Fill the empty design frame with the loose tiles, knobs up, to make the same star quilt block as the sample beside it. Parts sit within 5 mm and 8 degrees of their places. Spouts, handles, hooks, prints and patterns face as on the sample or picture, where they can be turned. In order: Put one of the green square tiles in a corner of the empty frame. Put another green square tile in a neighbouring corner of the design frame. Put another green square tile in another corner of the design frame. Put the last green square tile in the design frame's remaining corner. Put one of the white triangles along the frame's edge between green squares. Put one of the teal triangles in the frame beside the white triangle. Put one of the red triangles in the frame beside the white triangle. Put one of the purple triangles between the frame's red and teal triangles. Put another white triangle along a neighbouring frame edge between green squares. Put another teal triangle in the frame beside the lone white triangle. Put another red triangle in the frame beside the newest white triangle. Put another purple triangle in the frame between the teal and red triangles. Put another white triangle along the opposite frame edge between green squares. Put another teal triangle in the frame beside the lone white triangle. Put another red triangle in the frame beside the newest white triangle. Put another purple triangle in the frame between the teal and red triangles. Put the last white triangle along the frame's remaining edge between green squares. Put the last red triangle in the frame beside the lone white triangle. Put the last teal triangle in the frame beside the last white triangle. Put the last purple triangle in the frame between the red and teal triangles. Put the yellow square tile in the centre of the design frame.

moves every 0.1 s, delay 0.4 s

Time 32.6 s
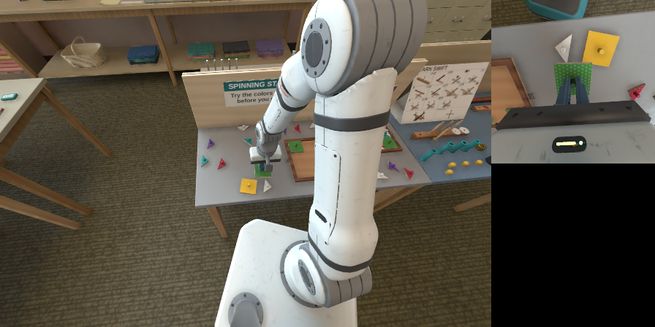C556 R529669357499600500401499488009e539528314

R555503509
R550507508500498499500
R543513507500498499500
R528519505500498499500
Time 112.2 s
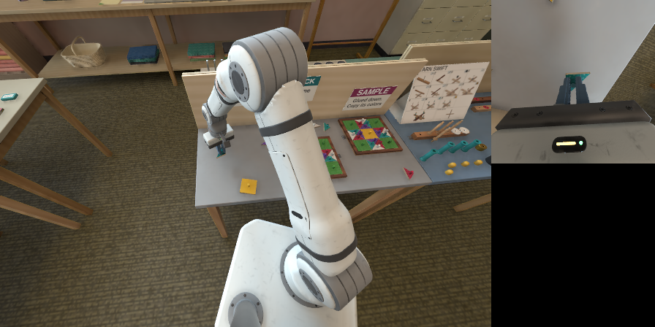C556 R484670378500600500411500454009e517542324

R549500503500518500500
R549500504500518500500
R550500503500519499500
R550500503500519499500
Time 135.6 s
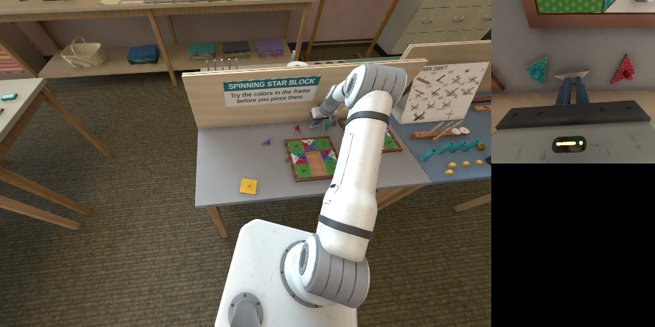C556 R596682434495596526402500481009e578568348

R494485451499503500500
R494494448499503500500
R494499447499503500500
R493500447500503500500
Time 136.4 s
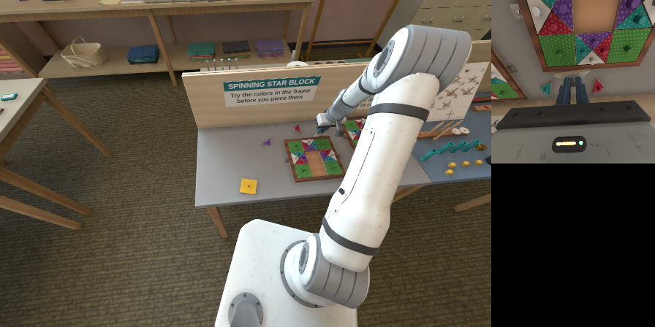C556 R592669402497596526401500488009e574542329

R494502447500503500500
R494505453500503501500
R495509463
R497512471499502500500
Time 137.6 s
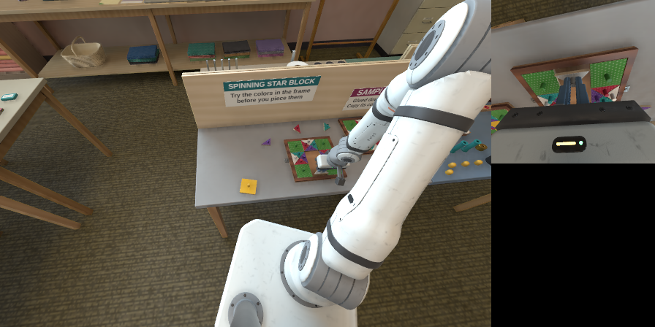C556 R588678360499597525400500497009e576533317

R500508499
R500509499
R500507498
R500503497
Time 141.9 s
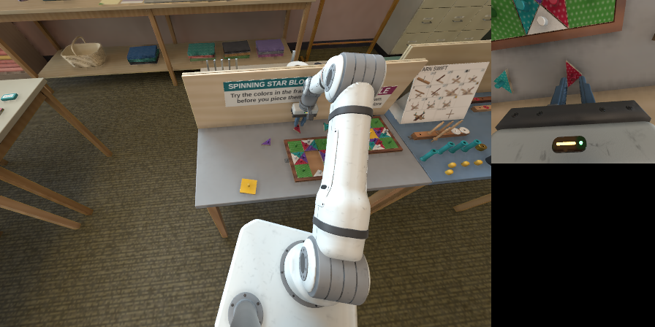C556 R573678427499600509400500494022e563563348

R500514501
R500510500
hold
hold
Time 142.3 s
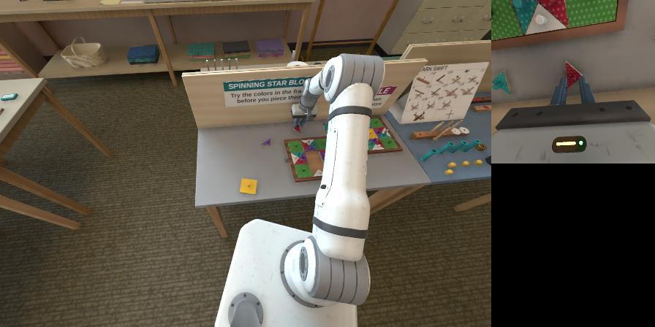C556 R573681427499600509400500494022e564565350

hold
R500500500500500500478
hold
hold
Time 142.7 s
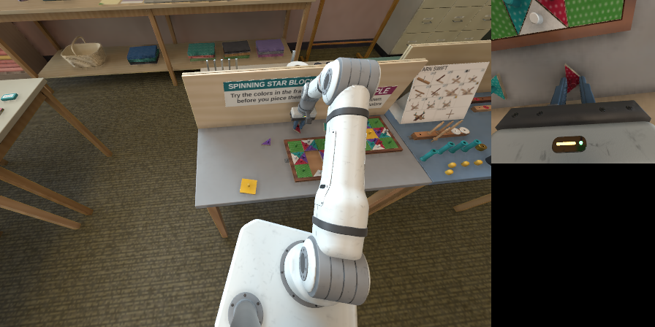C556 R573683427499600509400500494022e564566350

hold
hold
hold
R500495500
R500483500
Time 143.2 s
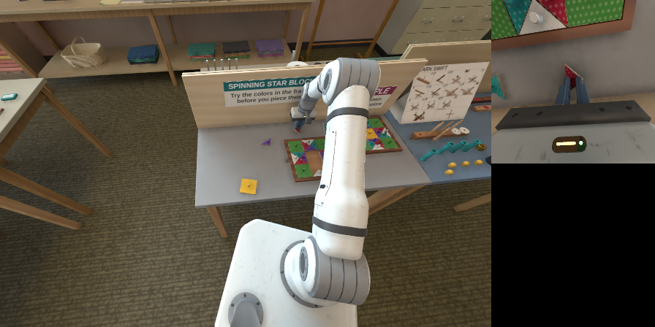C556 R573684427499600509400500494009e564566351

R501472495
R506468479500499500500
R511473463500498500500
R515483452500498500500
R515492448499498500500
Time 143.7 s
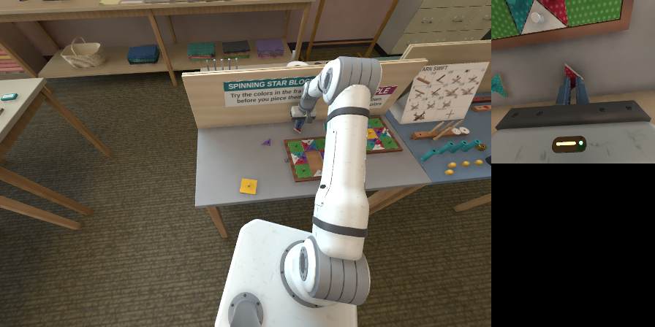C556 R573679427499600509400500494009e563562348

R516497447499498500500
R516499447499497500500
R516500447500497500500
R516501447500498500500
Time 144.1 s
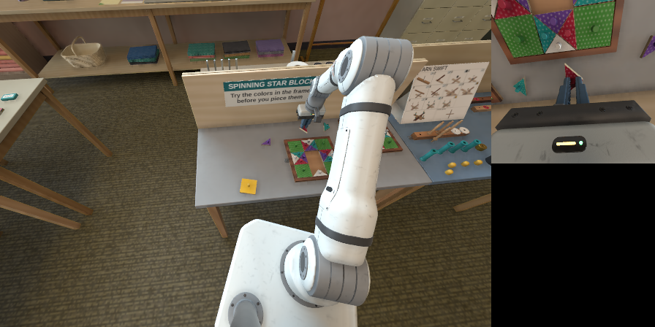C556 R578670412499600510400500491009e566547337

R516501447499498500500
R515504449499497500500
R513509455
R511515464500498500500
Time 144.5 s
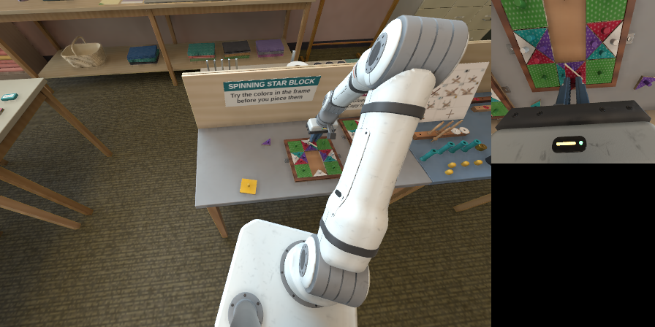C556 R584669389498600510401500487009e570538326

R507519480
R503519493
R500512499
hold
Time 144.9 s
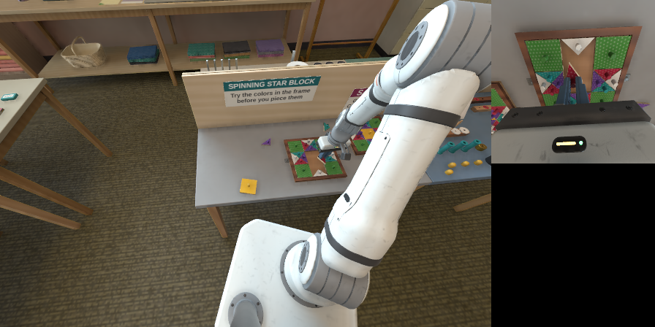C556 R591672369498600509401500484009e575534319

hold
hold
hold
hold
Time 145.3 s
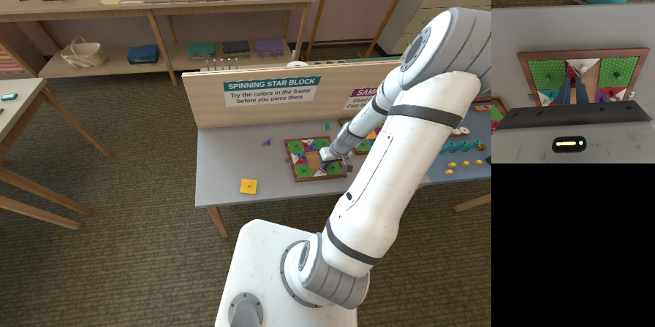C556 R592679365498600509401499483009e577537322

R500499500500494500500
R500499500500488500500
R500500500500486500500
R500500500500487500500
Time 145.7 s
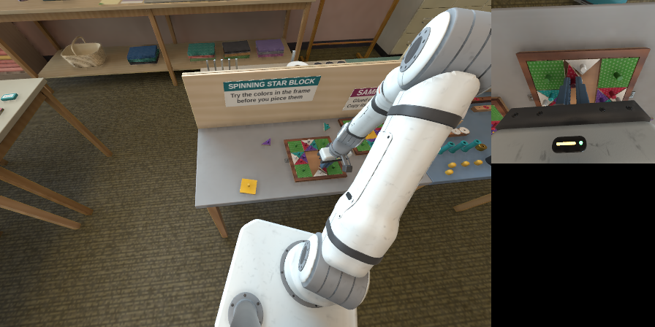C556 R592678365498600509401499483009e577537322

R500500500500491500500
hold
hold
R500504499
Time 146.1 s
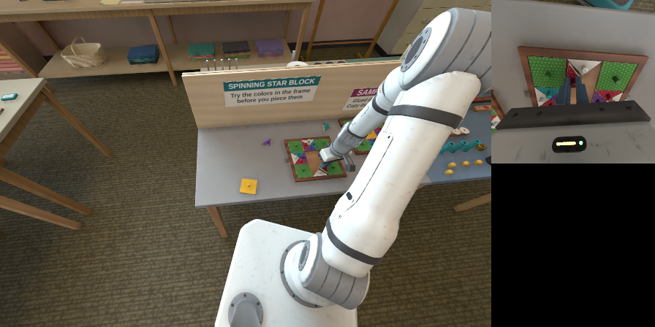C556 R592678366497600509405500468009e577537322

R500509499
R501510498
R502507497
R502503498
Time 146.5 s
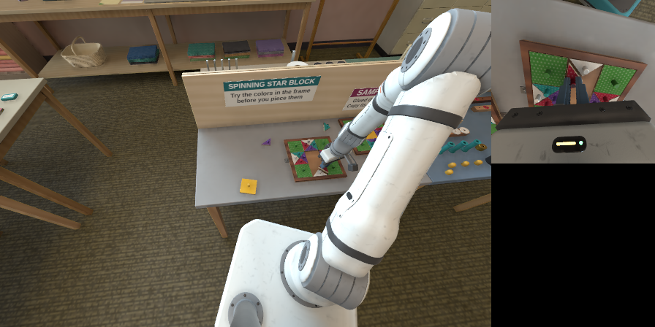C556 R592678366496600509407500463009e578537322

hold
hold
hold
R500500500500500500513
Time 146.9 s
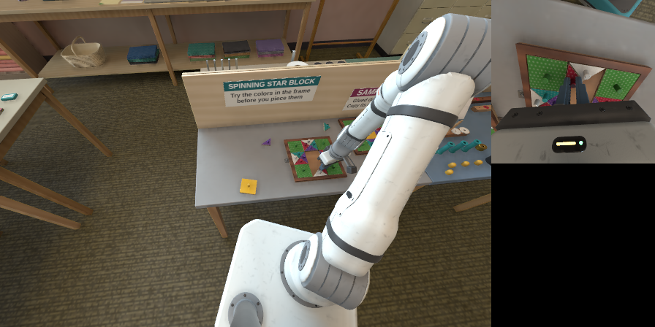C556 R592682365496600509407500463009e579539324

hold
hold
hold
hold
hold
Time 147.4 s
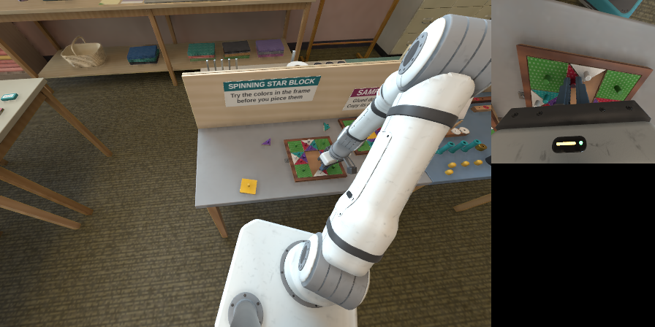C556 R593682365496600508407500463009e579539324

R500492500
R500479500
R503471511500502500500
R509473529499505499500
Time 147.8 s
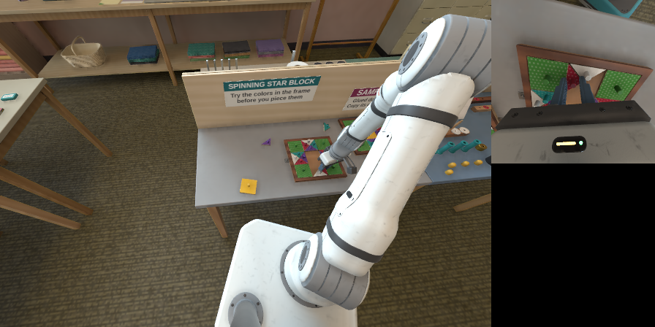C556 R593682365496600508407500463022e579539324

R514481546498506499500
R516490553498507500500
R517497554498507500500
R517499554498507499500
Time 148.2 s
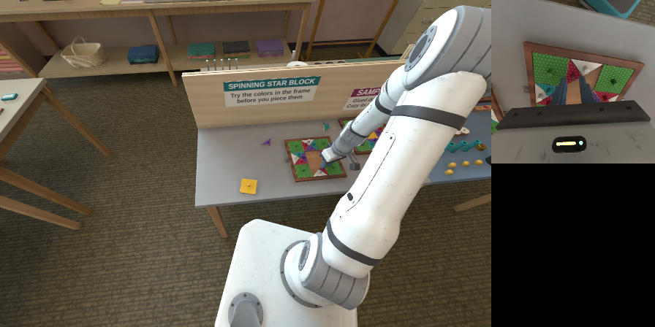C556 R594673368496600508406500465022e576535320

R517500555498507499500
R517500555498507499500
R517501554499507500500
R517501554499508500500
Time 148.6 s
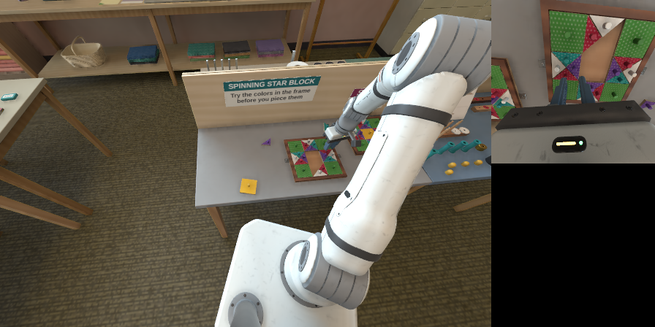C556 R600669390498600505403499474022e578544330

R516504551499507499500
R514509547499506499500
R510514535500505499500
R506519518
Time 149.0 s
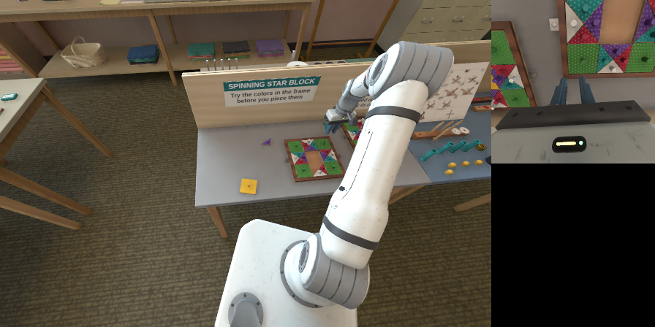C556 R607670413498600502401499485022e582560342

R502516506
R500508501
R500501501500500500500
R500499500
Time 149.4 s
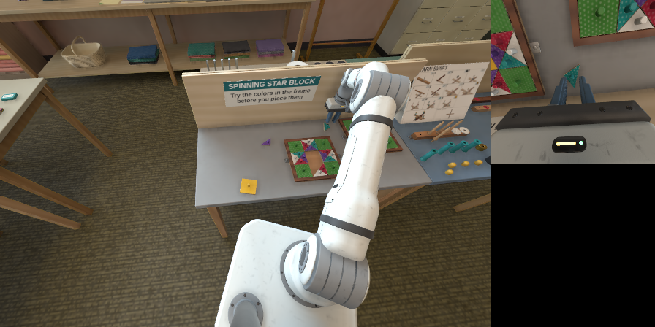C556 R612674430500600500400500493022e584578350

hold
R500504500
R500510500
R500514500
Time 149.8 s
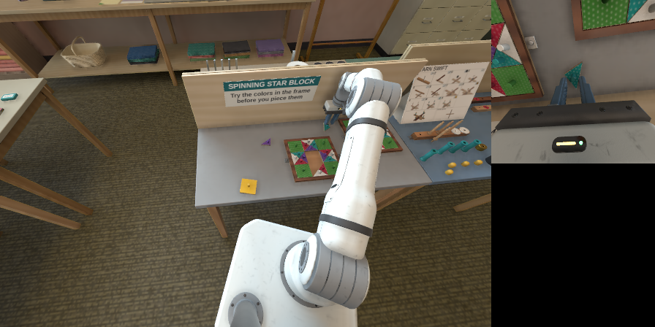C556 R612678431500600500400500493022e584579351

R500513500
R500509499
hold
hold
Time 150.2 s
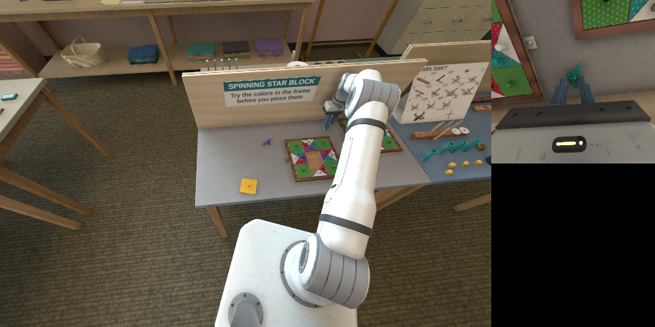C556 R612681431500600500400500493022e584581352

R500499500
hold
R500500500500500500478
hold
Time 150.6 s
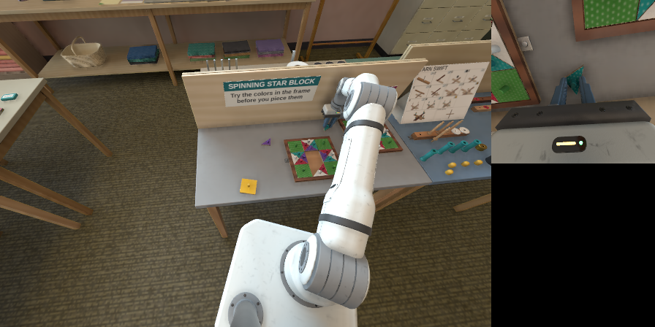C556 R612684431500600500400500493022e584583352

hold
hold
hold
hold
R500492500
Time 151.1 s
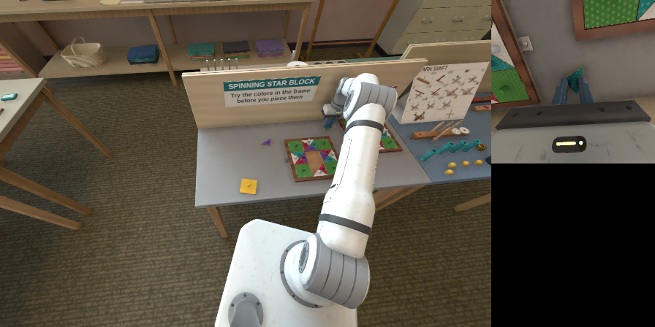C556 R612684431500600500400500493010e584583352

R500479500
R496470492500499500500
R489469477500496500500
R483475464500495500500
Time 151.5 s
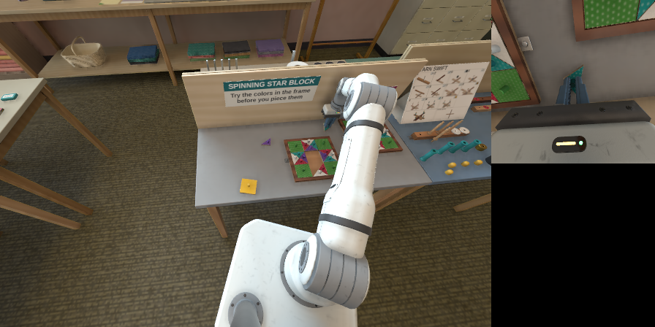C556 R612683431500600500400500493009e584582352

R480485456500494500500
R478494453499494500500
R478498452499494500500
R478499451499494500500
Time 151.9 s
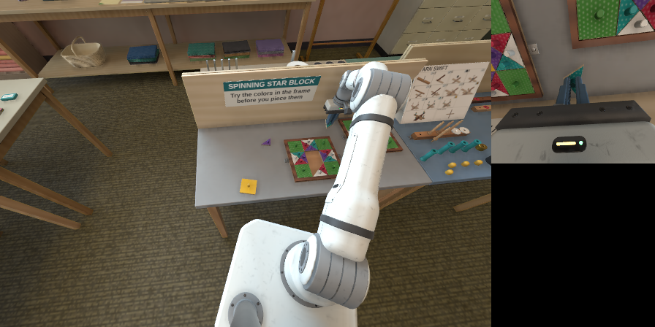C556 R609671422500600501401500489009e582566346

R478500451500494501500
R478500452500494501500
R478500452499494500500
R478500452499494500500
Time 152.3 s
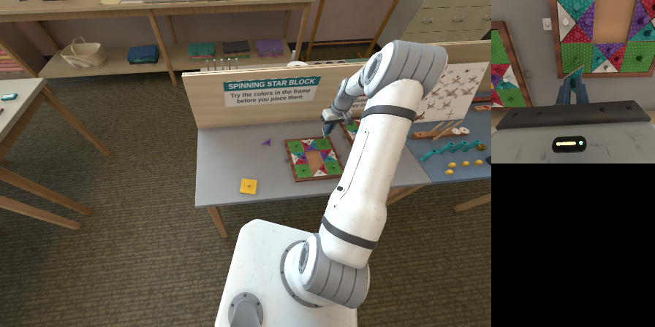C556 R599670402500600501402501480009e577550336

R478502452499494500500
R480506455500495500500
R482511461500495500500
R487516472499496500500
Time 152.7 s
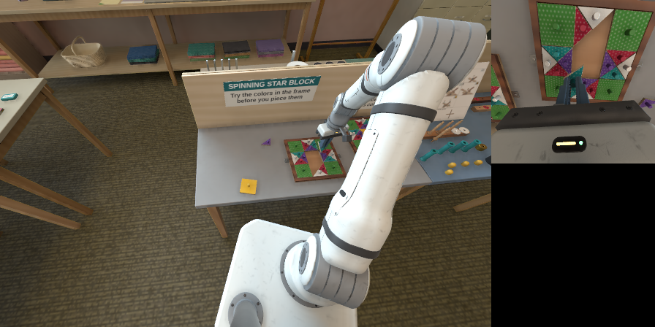C556 R590670382500600501404500471009e572539326

R494520486
R498517496
R500509500
hold
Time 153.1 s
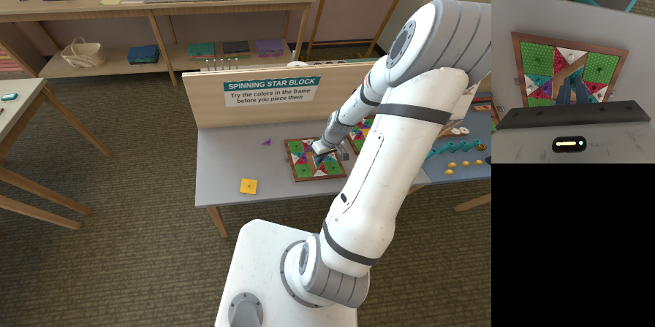C556 R583674366500600501406501465009e570534322

hold
R500504500
R500508500501500501500
R499509498
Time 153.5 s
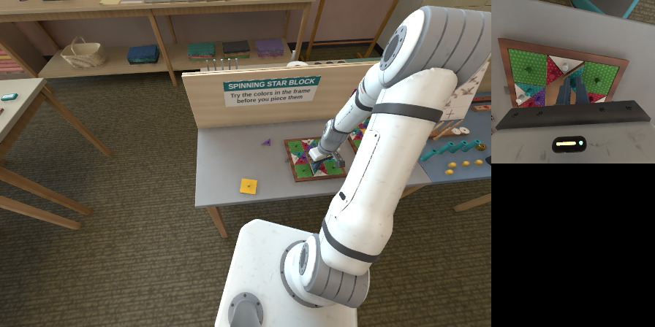C556 R582679365500600500407500464009e570537324

R499507497
R499504498
hold
R500500500
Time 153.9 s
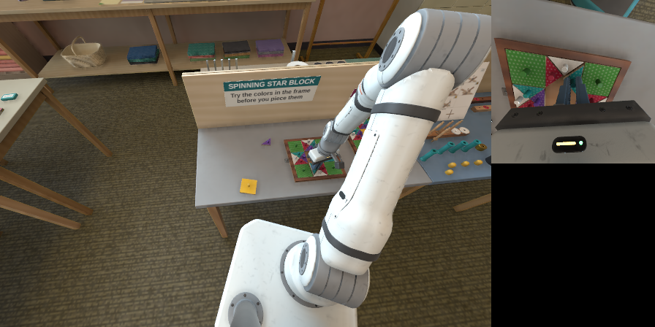C556 R582681364499600501407500465009e571538326

hold
R500500500500500500513
hold
hold
hold
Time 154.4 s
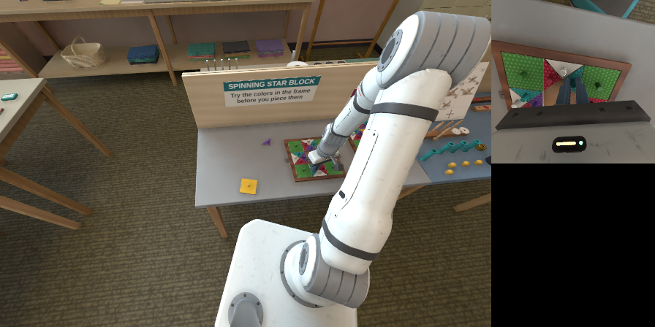C556 R582682364500600501407500464009e571539326

R500497500
R500486500
R498475502
R486471511500498500500
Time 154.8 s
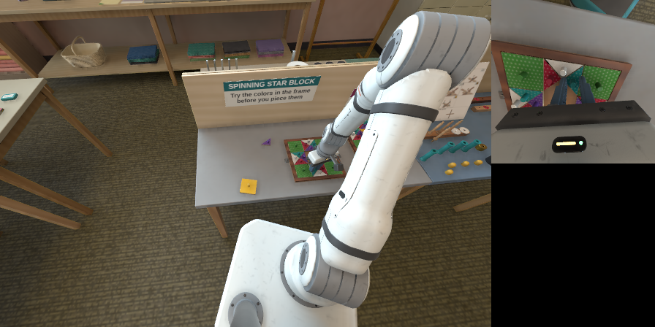C556 R582682364499600501407500464022e571539327

R472475522500496500500
R463484530500495500500
R460493532500495500500
R459498533500495500500
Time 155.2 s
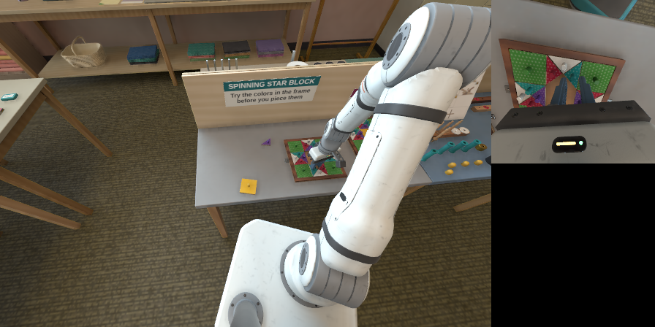C556 R580674366499600501407500464022e568534322

R458500534500495500500
R458500534500495500500
R459500533500494500500
R459501533500494501500
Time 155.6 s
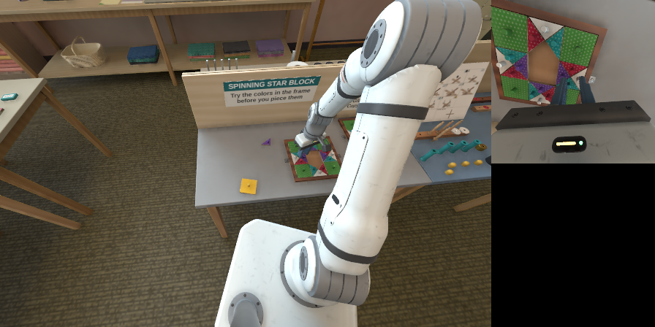C556 R563670379500600501410500457022e558535325

R460503533500495501500
R464507530500496500500
R469512525500496500500
R481517515
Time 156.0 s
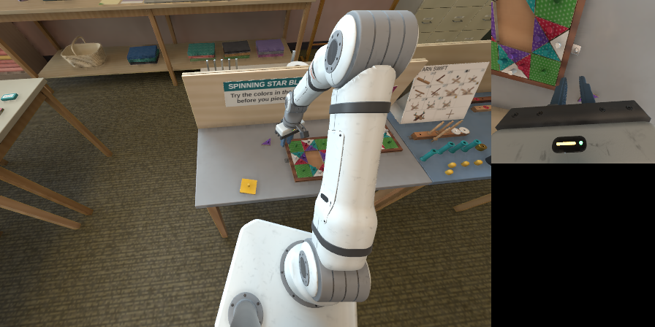C556 R546670393500600500414500449022e549541332

R493519506501499501500
R499512501
hold
hold
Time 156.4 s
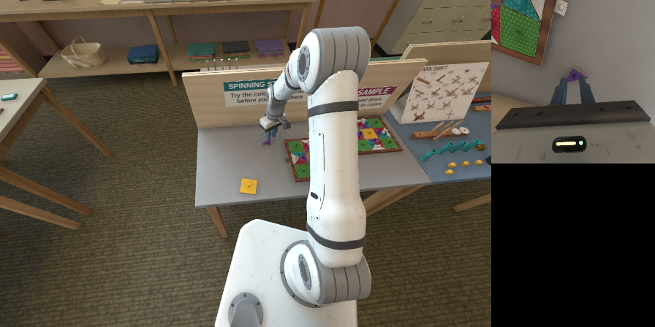C556 R533674403500600499417500445022e542549339

hold
R500508500
R500515500
R500515500
R500510500
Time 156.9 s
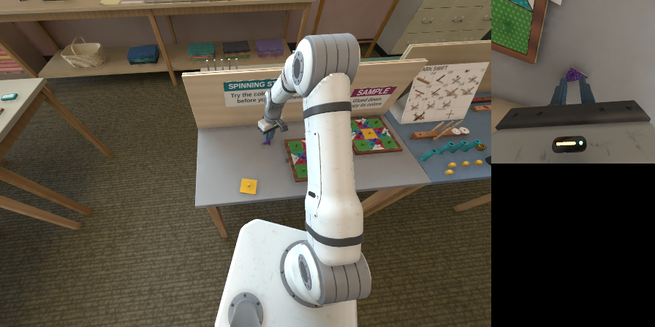C556 R533678403499600500417500445022e542551340

R500505499
hold
hold
hold
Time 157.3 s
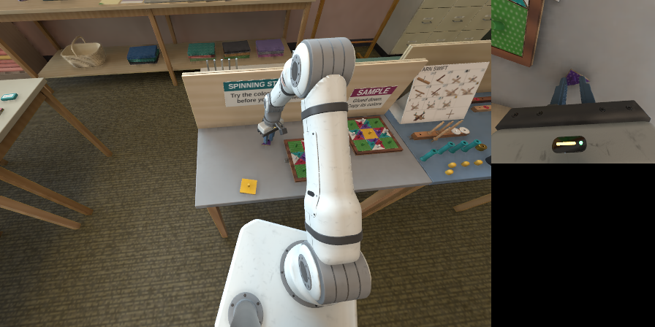C556 R533683403499600500417500445022e541554343

R500500500500500500478
hold
hold
hold
hold
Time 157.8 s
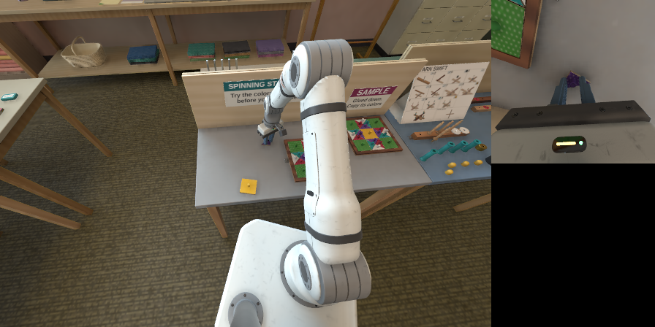C556 R533684403499600500417500445022e541554343

hold
R500492500
R501479500
R508470494500503500500
R522469485500508500500
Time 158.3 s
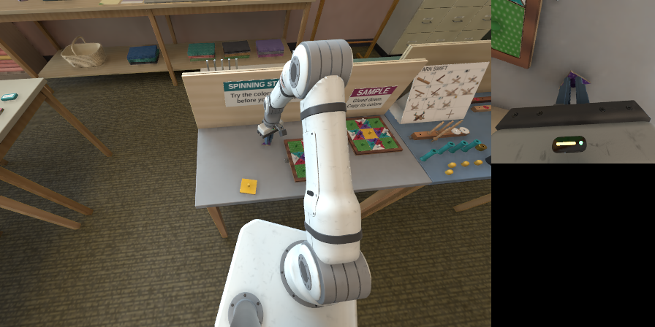C556 R533684403499600500417500445009e541554343

R535476478500512500500
R542486474499514500500
R545494472499514500500
R546498471500514499500
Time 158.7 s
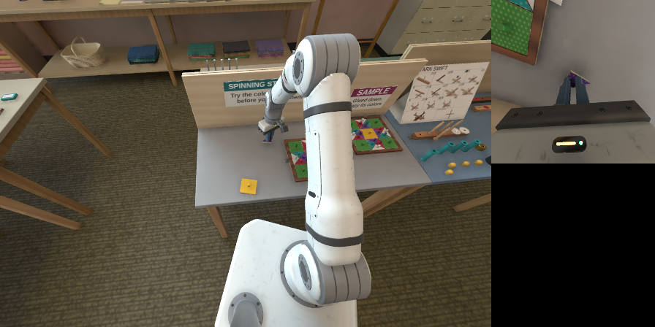C556 R535675402499600501415500447009e544547337

R546499471500514499500
R545500471500514500500
R545501471500515500500
R546502471500515500500
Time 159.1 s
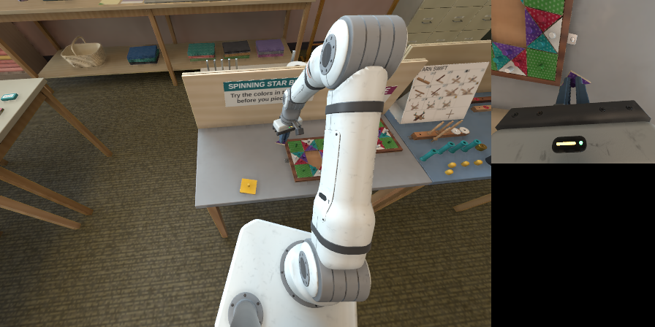C556 R553670391499600500406499465009e554539330

R543505473499513499500
R537511476499512499500
R527516483500509500500
R514520492
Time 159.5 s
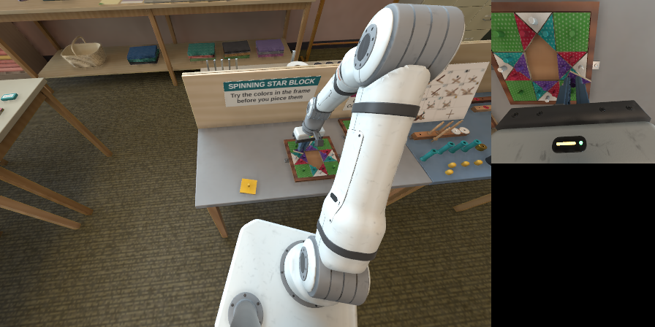C556 R572670379499600501401499486009e564535324

R504517498500501499500
R500509500
hold
hold
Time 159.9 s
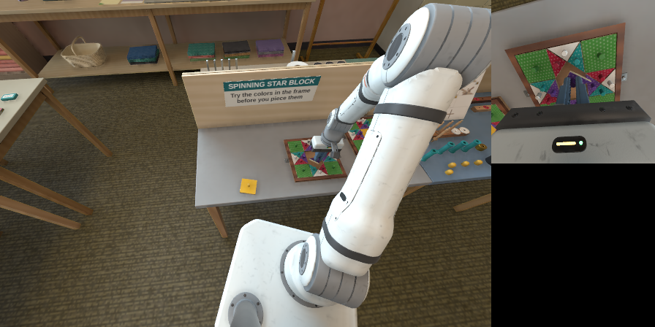C556 R586675370499600501400499502009e572537325

hold
R499500500500505500500
R500500500500509500500
R500500500500507501500
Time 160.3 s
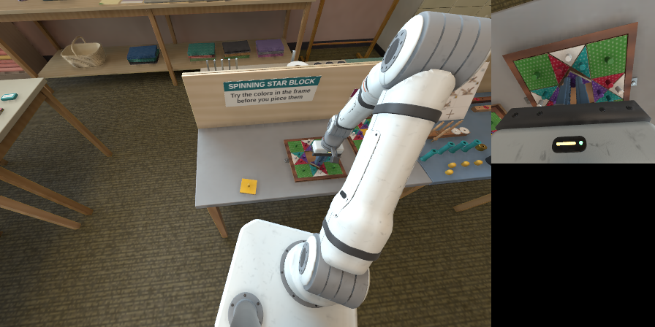C556 R587679370500600501400500502009e572539326

hold
hold
R500504500
R500508500
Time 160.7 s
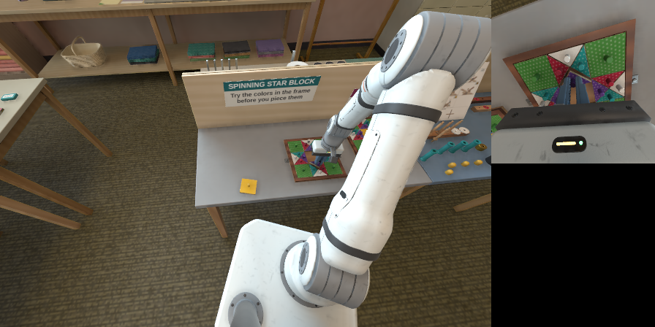C556 R587679370500600501400500510009e573539326

R501509498499500499500
R501507497
R500504498500500500500
hold
